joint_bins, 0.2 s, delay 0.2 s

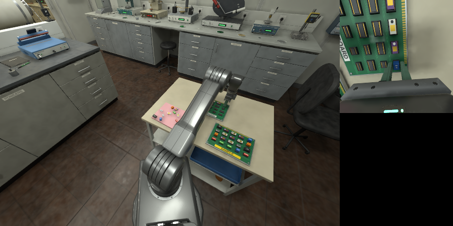R joints 40 77 32 0 72 -92, 580 -525 40, 0 0 -100, 79 -61 0, 22. Torso joints 408. Base. Camera -89 -10 737, 66 -6 -75, -9 -100 0

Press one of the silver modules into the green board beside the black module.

126 120 140 128 124 130 50 128 128 128 128
